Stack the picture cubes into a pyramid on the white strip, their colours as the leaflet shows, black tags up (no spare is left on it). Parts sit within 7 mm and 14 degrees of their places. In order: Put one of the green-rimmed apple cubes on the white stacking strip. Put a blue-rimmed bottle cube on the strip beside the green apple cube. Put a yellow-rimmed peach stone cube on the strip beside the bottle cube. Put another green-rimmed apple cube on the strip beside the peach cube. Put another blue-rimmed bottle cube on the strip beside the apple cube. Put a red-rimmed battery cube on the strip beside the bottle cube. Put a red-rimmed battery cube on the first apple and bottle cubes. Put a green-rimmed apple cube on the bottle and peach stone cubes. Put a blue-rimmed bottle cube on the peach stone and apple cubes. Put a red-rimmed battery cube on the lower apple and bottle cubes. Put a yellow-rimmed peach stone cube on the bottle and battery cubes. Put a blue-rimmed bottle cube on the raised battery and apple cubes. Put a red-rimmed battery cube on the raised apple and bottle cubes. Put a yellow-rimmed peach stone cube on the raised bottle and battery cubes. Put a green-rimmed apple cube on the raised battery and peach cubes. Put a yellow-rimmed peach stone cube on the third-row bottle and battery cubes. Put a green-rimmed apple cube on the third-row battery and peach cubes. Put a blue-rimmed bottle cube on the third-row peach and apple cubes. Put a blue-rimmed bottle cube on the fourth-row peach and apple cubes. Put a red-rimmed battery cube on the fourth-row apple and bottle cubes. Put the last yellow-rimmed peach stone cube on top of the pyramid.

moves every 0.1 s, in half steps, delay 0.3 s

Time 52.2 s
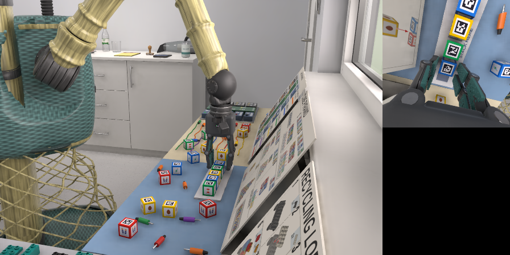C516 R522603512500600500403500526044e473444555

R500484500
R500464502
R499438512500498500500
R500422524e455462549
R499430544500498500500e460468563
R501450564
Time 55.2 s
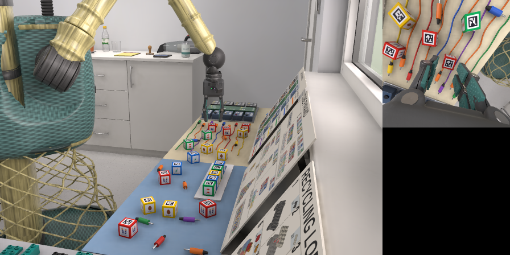C516 R524597617500600500400500509044e453442621

R496514498500498500500
R492530499500496500500
R496534498500496500500
R498526500
R498512500
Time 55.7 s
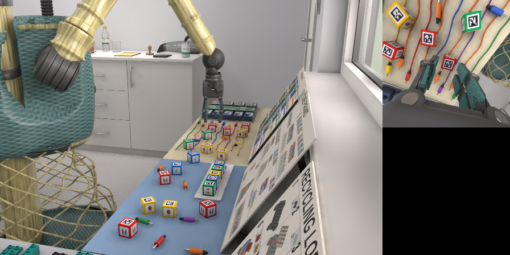C516 R523600617500600500400500508044e456443620

R498504500
R500500500
R500500500500500500477
hold
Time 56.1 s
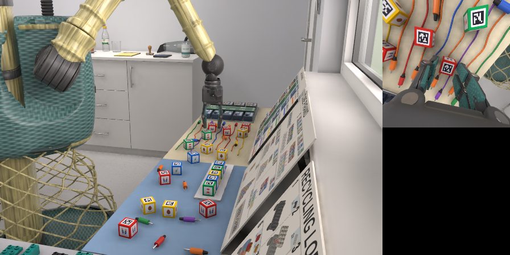C516 R522604617500600500400500507044e458445620

hold
hold
hold
hold
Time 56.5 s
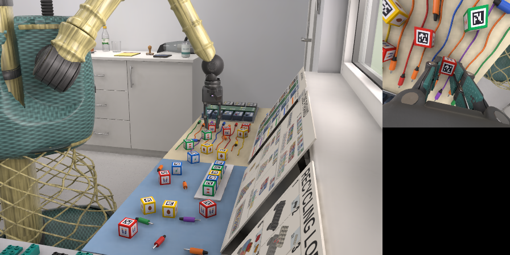C516 R522604617500600500400500507029e458445620

R500482496
R501464488
R501452460500502500500e475474482
R501454430500504500500e482472465
R504468408500506500500e496474446
R503482394500506500500e510482437
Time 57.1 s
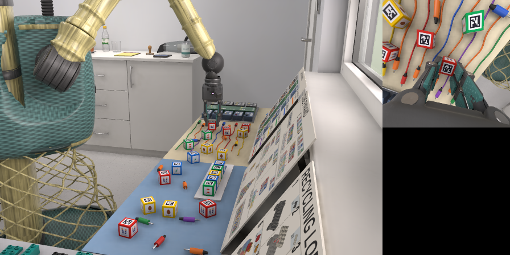C516 R523600615500600500400500507029e456442619

R502490392498506500500
R502492390498506500500
R502492388498506500500
R502492388498508500500e514494439
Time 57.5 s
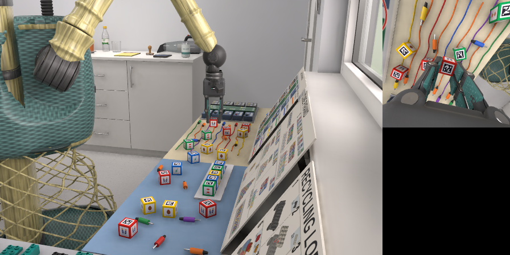C516 R523593596500600501401500511029e455437607

R502492388498508500500e512498443
R500492390498506500500e512498441
R502492390498506500500e510500439
R502492390498506500500e510502439
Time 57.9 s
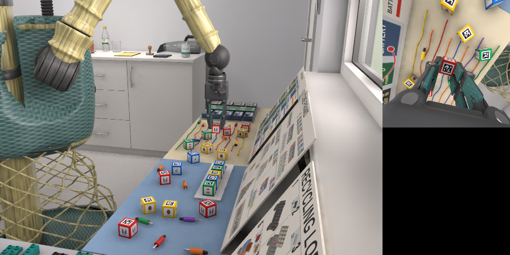C516 R524591571500600501401500516029e458434591

R502492390498506500500e508502439
R502492392498506500500e508504439
R503498396498506500500e512508441
R503506406498506500500e514512445
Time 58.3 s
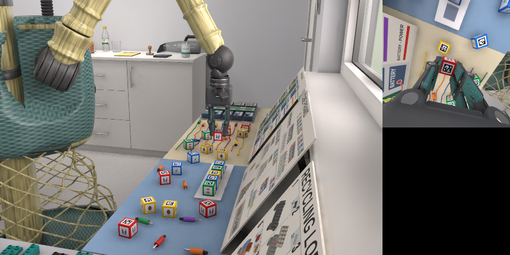C516 R524590547500600501402499521029e460434576

R502518440e519516463
R502526472e519516481
R501518492
hold
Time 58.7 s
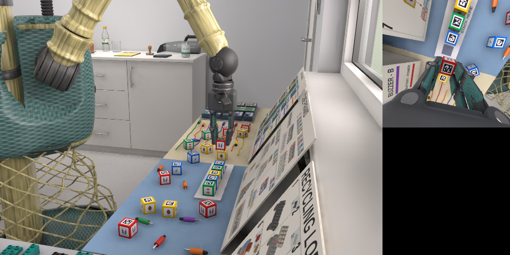C516 R524590524499600501403499525029e463436561

R498498502
hold
hold
R500500502
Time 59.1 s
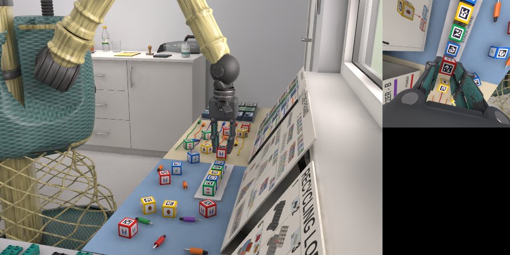C516 R525594520499600500403499525029e465438559

R500510504
R500528504
R500538502
R500536500
R498526502
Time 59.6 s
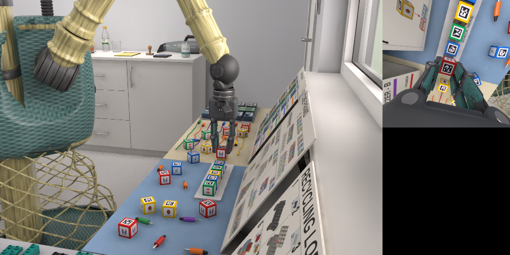C516 R525594521499600500403499525029e466439558

R498516502
R500508502500500498515
R500502498
R500502498500502500500
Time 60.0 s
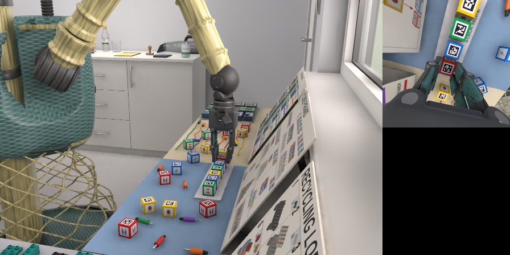C516 R525602521499600500403499525029e470443556

hold
hold
hold
hold
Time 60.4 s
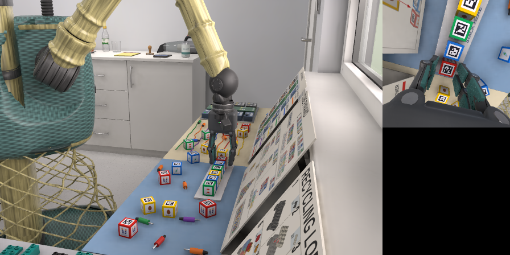C516 R525603521500600500403500526044e471443555

R500482502
R500464506
R499442518500498500500e470470536
R502432534500496500500
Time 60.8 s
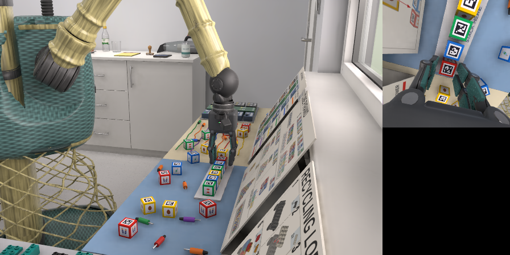C516 R525603521500600500404500526044e471443555

R508444558500494500500
R509466578500492502500
R513486593500490502500
R513500603500488500500e497500564
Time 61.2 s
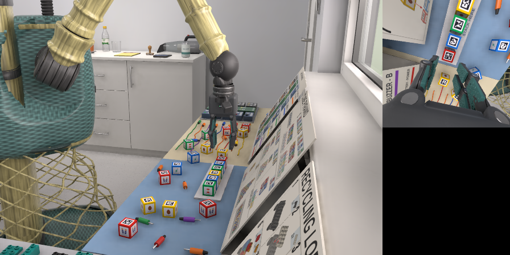C516 R525589529500600500403500524044e463435564

R513508605500488500500e501506566
R514510607500488500500e502506560
R514510607502488500500e502506556
R513510605502490500500e502508554
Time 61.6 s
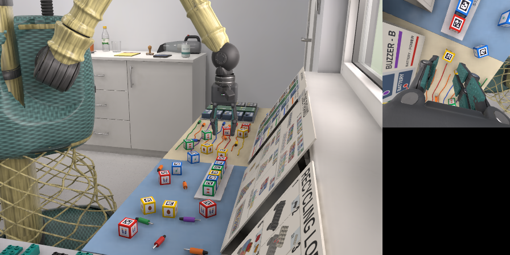C516 R528588550500600499401500515044e461435579

R514510607502490500500e500512554
R514510607502488500500e498512554
R513510605502488500500e500514554
R516510607502488500500e500514554
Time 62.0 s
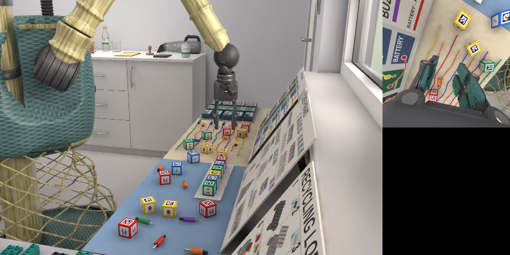C516 R531590574500600499400500507044e461437593

R513512601502490500500e500516552
R510514588502492500500
R508520558502494500500
R506522530
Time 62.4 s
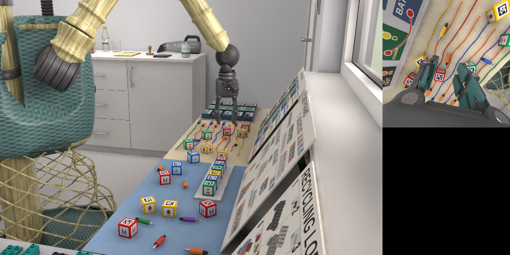C516 R534593595499600500400499499044e461440604

R503514510502498498500
hold
R498498498500500500500
hold
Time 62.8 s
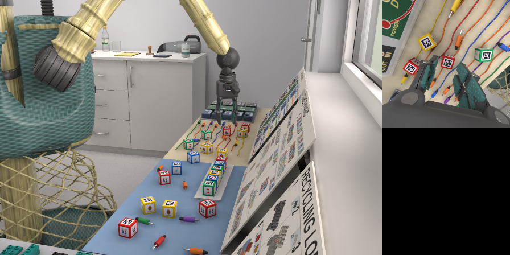C516 R536597605500600500400500495044e463444611

hold
R500516498
R498532496
R500534498
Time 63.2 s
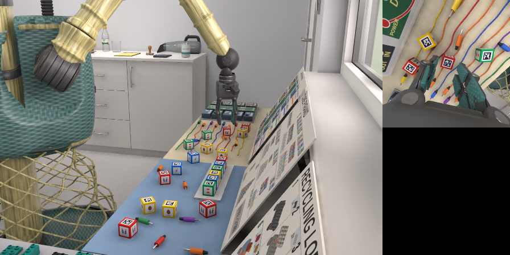C516 R536597605500600500400500495044e463444611

R500526500
R498514500
hold
hold
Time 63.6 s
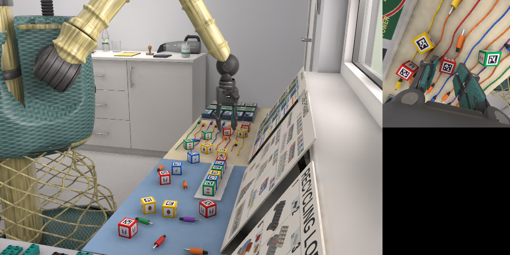C516 R536603605500600500400500495044e467446610

R500498502500500500477
hold
hold
hold
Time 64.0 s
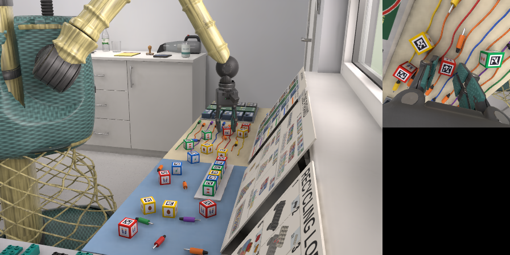C516 R535604605500600500400500495044e468447610

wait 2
R499484492
R497468480500502500500e479482493
R490466449500504500500e482476475
R484472417500506500500e489474451
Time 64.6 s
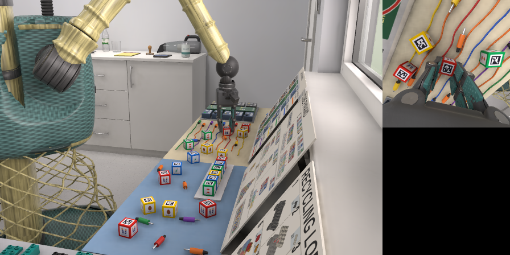C516 R535604605500600500400500495029e467446609

R483480397500506500500e496474436
R482486389500508500500e497480436
R480486391498508500500e497484436
R480488391498508500500e496486438
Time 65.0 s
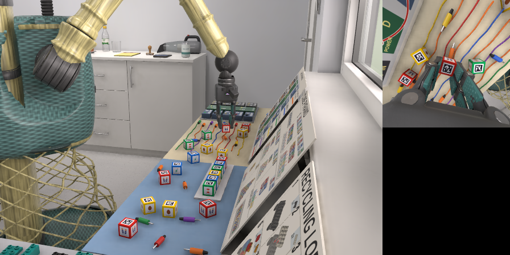C516 R533597591500600500400500498029e464441599

R480486389498508500500
R480486389498508500500
R480486387498508502500
R480488389498508502500e496492442
